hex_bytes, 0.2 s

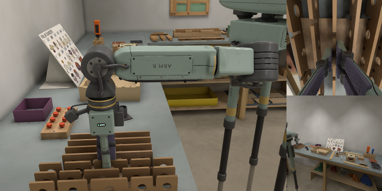R -96 390 540, 0 100 0, -6 0 100, 5. Base. Camera 455, -1 38 93, 100 1 0

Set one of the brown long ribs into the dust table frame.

7FF7FF72B800800800FF3800800800
